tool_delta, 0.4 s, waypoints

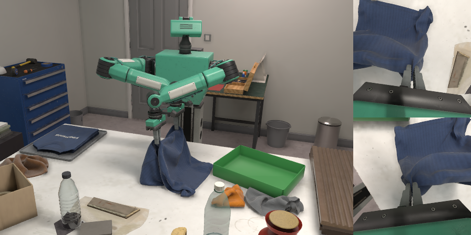R 14 666 1629, 7 100 -3, -46 1 -89, 4. L -80 665 1442, 8 100 -4, -46 1 -89, 6. Base. Camera 1687, 1 35 94, 100 -2 0

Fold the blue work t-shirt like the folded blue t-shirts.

R454500538500498500497 L455500538500498500501 B500500500
